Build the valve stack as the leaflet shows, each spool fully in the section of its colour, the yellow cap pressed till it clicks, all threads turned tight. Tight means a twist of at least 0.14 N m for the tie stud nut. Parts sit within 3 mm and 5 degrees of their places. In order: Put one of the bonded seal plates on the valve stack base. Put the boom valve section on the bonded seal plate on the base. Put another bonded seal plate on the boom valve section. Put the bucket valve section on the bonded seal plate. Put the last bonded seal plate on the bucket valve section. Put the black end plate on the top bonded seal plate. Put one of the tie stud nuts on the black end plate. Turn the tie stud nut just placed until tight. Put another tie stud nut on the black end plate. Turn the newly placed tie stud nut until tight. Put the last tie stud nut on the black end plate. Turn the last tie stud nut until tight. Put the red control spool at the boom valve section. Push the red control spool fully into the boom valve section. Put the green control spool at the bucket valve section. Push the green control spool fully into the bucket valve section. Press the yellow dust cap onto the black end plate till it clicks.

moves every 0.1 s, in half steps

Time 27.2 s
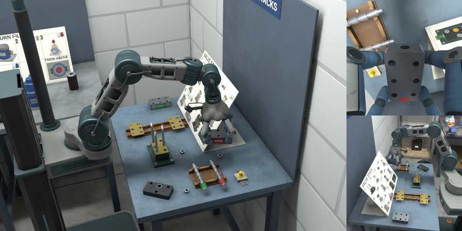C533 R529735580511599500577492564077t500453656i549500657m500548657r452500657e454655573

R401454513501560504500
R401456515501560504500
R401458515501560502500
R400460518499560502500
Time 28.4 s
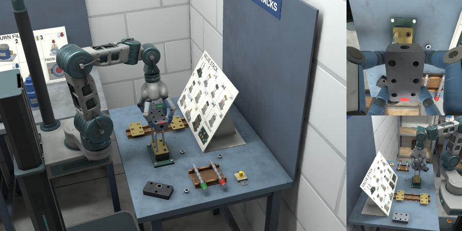C533 R472722594504599488587490452077t500453656i549500657m500548657r452500657e411643565

hold
hold
R500494500499500502500
Ri455501481m501455481r544501482
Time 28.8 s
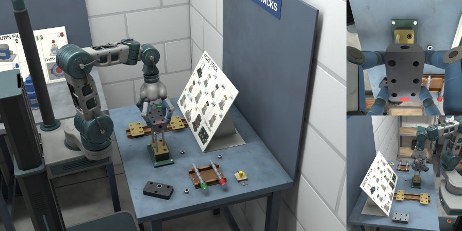C533 R472722594503599488587491451077t500453656i549500657m500548657r452500657e411643564

R499494502i455501481m501455481r544501482
Ri455501481m501455481r544501482
Ri455501481m501455481r544501482
R499494502i455501481m501455481r544501482
R499496502i455501481m501455481r544501482
Ri455501481m501455481r544501482
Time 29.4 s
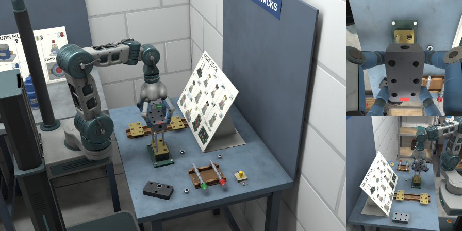C533 R472723594503599488587491451077t500453656i549500657m500548657r452500657e411643565

Ri455501481m501455481r544501482
Ri455501481m501455481r544501482
Ri455502481m501455481r544502482
R498498499i455502481m501455481r544502482
R498504499i455502481m501455481r544502482
R498508499i455502481m501455481r544502482
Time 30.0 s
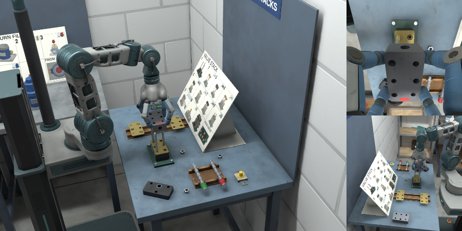C533 R472724594503599488587491451077t500453656i549500657m500548657r452500657e411643565

R500508500i455502481m501455481r544502482
R500506500i455502481m501455481r544502482
R500506500i455502481m501455481r544502482
R500512500i455502481m501455481r544502482
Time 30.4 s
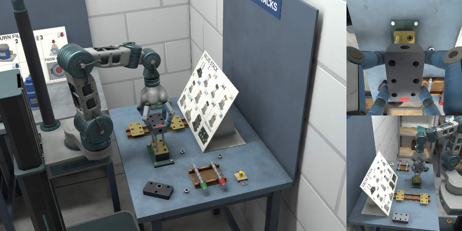C533 R472727594503599488587491451077t500453656i549500657m500548657r452500657e411643565

R499520502i455502481m501455481r544502482
R498534501i455502481m501455481r544502482
R498550499i455502481m501455481r544502482
R500562500i455502481m501455481r544502482
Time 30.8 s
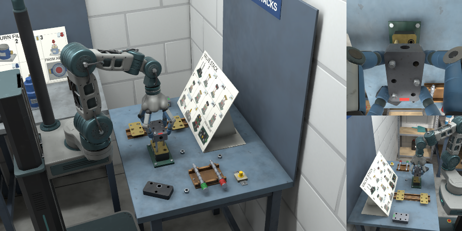C533 R472737594503599488587491451077t500453656i549500657m500548657r452500657e414643567

R500566500i455502481m501455481r544502482
R499558502i455502481m501455481r544502482
R498544501i455502481m501455481r544502482
R498526501i455502481m501455481r544502482
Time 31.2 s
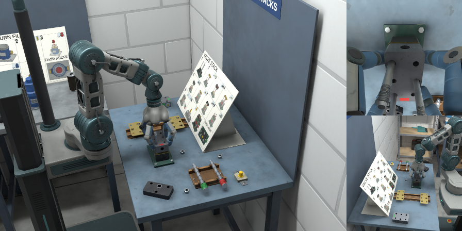C533 R472749594503599488587491451077t500453656i549500657m500548657r452500657e420643571

Ri455502481m501455481r544502482
Ri455502481m501455481r544502482
R500494500i455502481m501455481r544502482
Ri455502481m501455481r544502482
R500500500t500514497i476501494m501476494r524501494
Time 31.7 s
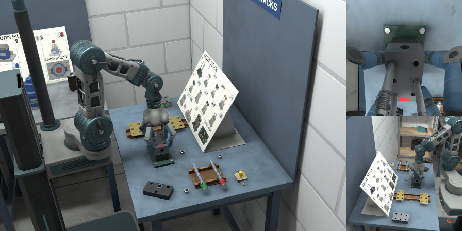C533 R472751594503599488587491451077t500453656i549500657m500548657r452500657e420643572

Rt500501500i501500500m500501500r499500500
Rt500498500i502500500m500502500r498500500
Rt500497500i503500500m500503500r497500500
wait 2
R500480500t500499500r499500500
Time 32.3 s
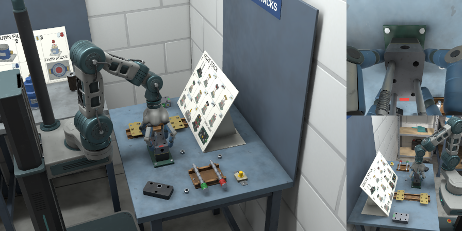C533 R472751594504599488587491451085t500449657i553500657m500552657r448500657e420643572

R500444500
R500412500
R500394500
R491398512504500501500t500499500m500501500r499500500
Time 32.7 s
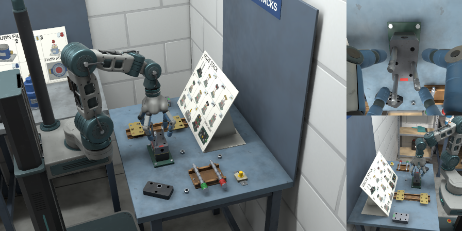C533 R472737594504599488587491451086t500448657i553500657m500553657r448500657e413643566

R472414536508502500500
R453450560513500499500t500500501m500499500r500500501
R440494575515500500500m500499500
R434528582514500502500
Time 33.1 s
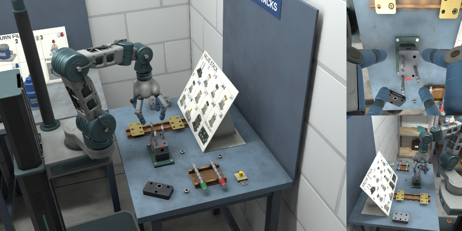C533 R464723605505600497586494450086t500448657i553500657m500552657r447500658e408644560

R434544584514500502500
R436554582516498500500e520496501
R439560579516500500500r500500499e524494513
R443566572516500500500
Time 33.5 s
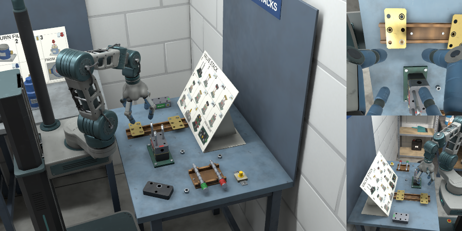C533 R452732621506600505587497450086t500448658i553500657m500552657r448500658e413644560

R454568564516500500500
R467554545512498501500e513494535
R482528520
R493508504504500501500
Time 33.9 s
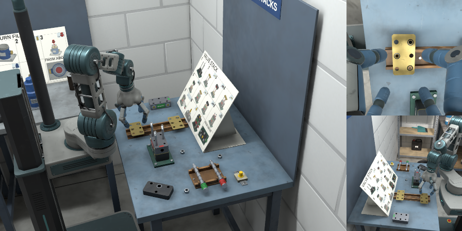C533 R444744632506599513587501450085t500448658i553500657m500552657r448500657e417643566

hold
hold
hold
hold
